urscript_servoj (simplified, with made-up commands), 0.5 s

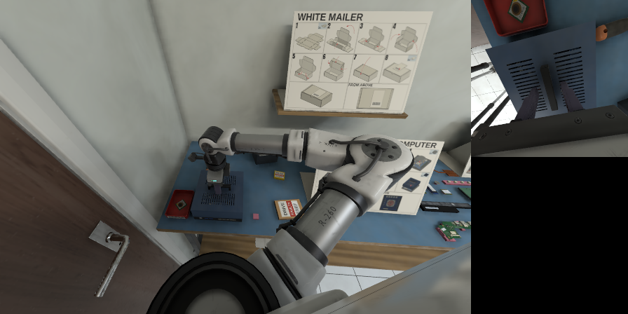R joints 74 105 -93 129 -80 79 -17, 607 -62 110, 0 -1 -100, 95 -33 1, 45. Torso joints 676. Base. Head -16 45. Camera 248 -23 620, 68 -20 -71, -28 -96 0
servoj([1.2948, 1.8405, -1.6181, 2.2571, -1.3967, 1.3722, -0.2997])
rq_move(152)
set_torso([0.676])
set_base([0.000, 0.000, 0.0000])
set_head([-0.2868, 0.7849])

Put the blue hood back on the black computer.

servoj([1.4076, 1.8832, -1.3440, 2.3320, -1.1943, 1.5225, -0.2887])
rq_move(115)
set_head([-0.2855, 0.7848])
